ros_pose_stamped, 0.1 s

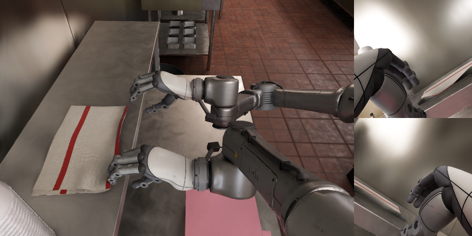R 739 -274 340, 80 0 -60, 60 0 80, 44, tips 12 14 136, 25 74 135, 7 74 135, -11 74 131. L 738 -44 339, 80 0 -60, -60 0 -80, 46, tips 12 -12 135, 25 -73 136, 7 -74 135, -11 -74 131. Camera 616 230 787, 3 -71 -71, -100 -4 0
right_pose: {position: {x: 0.7392, y: -0.2740, z: 0.3398}, orientation: {x: 0.633, y: 0.632, z: 0.317, w: 0.316}}
right_gripper: {position: 0.0439}
right_thumb: {thumb_x: 0.0124, thumb_y: 0.0138, thumb_z: 0.1356}
right_index: {index_x: 0.0248, index_y: 0.0740, index_z: 0.1352}
right_middle: {middle_x: 0.0067, middle_y: 0.0739, middle_z: 0.1354}
right_ring: {ring_x: -0.0113, ring_y: 0.0743, ring_z: 0.1312}
left_pose: {position: {x: 0.7383, y: -0.0442, z: 0.3390}, orientation: {x: -0.634, y: 0.632, z: -0.317, w: 0.314}}
left_gripper: {position: 0.0455}
left_thumb: {thumb_x: 0.0122, thumb_y: -0.0121, thumb_z: 0.1351}
left_index: {index_x: 0.0246, index_y: -0.0734, index_z: 0.1358}
left_middle: {middle_x: 0.0066, middle_y: -0.0742, middle_z: 0.1351}
left_ring: {ring_x: -0.0112, ring_y: -0.0742, ring_z: 0.1314}

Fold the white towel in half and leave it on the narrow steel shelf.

right_pose: {position: {x: 0.7108, y: -0.2744, z: 0.3666}, orientation: {x: 0.649, y: 0.649, z: 0.281, w: 0.279}}
right_gripper: {position: 0.0370}
right_thumb: {thumb_x: 0.0140, thumb_y: 0.0234, thumb_z: 0.1346}
right_index: {index_x: 0.0247, index_y: 0.0742, index_z: 0.1355}
right_ring: {ring_x: -0.0113, ring_y: 0.0745, ring_z: 0.1315}
left_pose: {position: {x: 0.7099, y: -0.0441, z: 0.3651}, orientation: {x: -0.650, y: 0.649, z: -0.281, w: 0.278}}
left_gripper: {position: 0.0374}
left_thumb: {thumb_x: 0.0138, thumb_y: -0.0233, thumb_z: 0.1346}
left_middle: {middle_x: 0.0067, middle_y: -0.0746, middle_z: 0.1347}
left_ring: {ring_x: -0.0112, ring_y: -0.0746, ring_z: 0.1314}
